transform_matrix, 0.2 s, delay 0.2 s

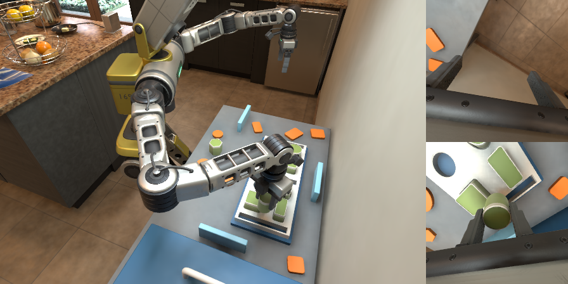R 402 -388 119, 0 0 -100, 67 -74 0, 41. L 535 275 231, 0 0 -100, 0 100 0, 110. Base. Camera 266 -842 767, -3 74 -68, 100 4 0
right matrix: 0.742 0.670 0.001 0.402 0.670 -0.742 -0.004 -0.388 -0.002 0.003 -1.000 0.119; gripper: 0.041
left matrix: -1.000 -0.001 -0.001 0.535 -0.001 1.000 0.000 0.275 0.001 0.000 -1.000 0.231; gripper: 0.110
base: 0.000 0.000 0.000

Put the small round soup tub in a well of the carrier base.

right matrix: 0.756 0.655 -0.003 0.406 0.655 -0.756 0.001 -0.289 -0.002 -0.002 -1.000 0.115; gripper: 0.031
left matrix: -1.000 -0.001 -0.001 0.534 -0.001 1.000 0.000 0.275 0.001 0.000 -1.000 0.232
